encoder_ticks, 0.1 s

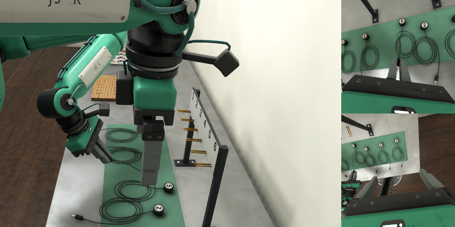R joints -18 137 35 106 135 -85 36, 490 -308 386, 0 0 -100, 0 -100 0, 110. L joints 103 14 -111 135 61 -91 104, 421 35 106, 54 9 -83, -26 -93 -27, 8. Torso joints 627. Camera 446 -682 657, 17 86 -49, 99 -13 11
1842,3608,2442,3257,3579,1082,2461,110,3224,2207,786,3582,2743,1017,3234,8,627

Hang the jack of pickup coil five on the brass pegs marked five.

1844,3609,2443,3254,3581,1078,2460,110,3303,2190,798,3564,2780,1037,3062,0,624
